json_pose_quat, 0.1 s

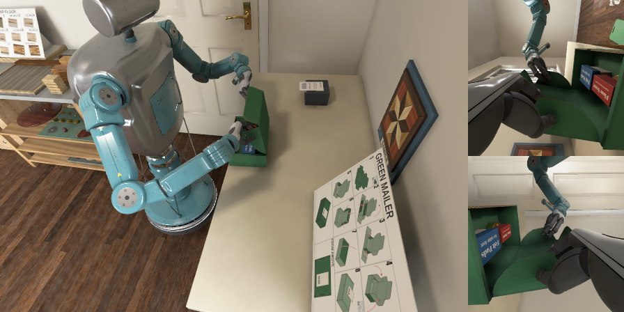R 521 -89 905, 62 49 -62, -34 87 35, 0, tips 16 41 121, 21 55 123, 4 56 122. L 501 114 904, 70 -36 -62, 17 92 -35, 0, tips 16 -40 121, 20 -55 123, 4 -55 122. Base. Camera 666 -751 1561, -22 63 -74, 97 23 -10
{"right": {"position": [0.521, -0.089, 0.905], "rotation": [0.370, -0.094, 0.894, 0.234], "gripper": 0.000, "thumb": [0.016, 0.041, 0.121], "index": [0.021, 0.055, 0.123], "middle": [0.004, 0.056, 0.122]}, "left": {"position": [0.501, 0.114, 0.904], "rotation": [0.392, 0.008, 0.899, -0.196], "gripper": 0.000, "thumb": [0.016, -0.040, 0.121], "index": [0.020, -0.055, 0.123], "middle": [0.004, -0.055, 0.122]}, "base": [0.000, 0.000, 0.000]}

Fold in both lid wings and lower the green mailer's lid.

{"right": {"position": [0.518, -0.087, 0.901], "rotation": [0.386, -0.100, 0.887, 0.234], "thumb": [0.018, 0.057, 0.114], "index": [0.020, 0.045, 0.118], "middle": [0.004, 0.055, 0.122]}, "left": {"position": [0.499, 0.112, 0.901], "rotation": [0.406, 0.018, 0.892, -0.197], "thumb": [0.018, -0.057, 0.114], "index": [0.020, -0.044, 0.118]}}
